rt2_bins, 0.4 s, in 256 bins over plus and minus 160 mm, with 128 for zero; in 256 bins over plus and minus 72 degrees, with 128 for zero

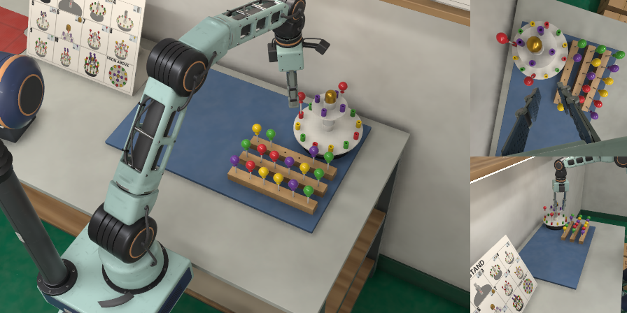R 602 -105 203, 1 -7 -100, -86 -52 2, 39. Base. Camera -441 -613 1421, 51 35 -78, 50 -87 -6

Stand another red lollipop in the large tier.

0 54 125 116 124 124 121 183 128 128 128
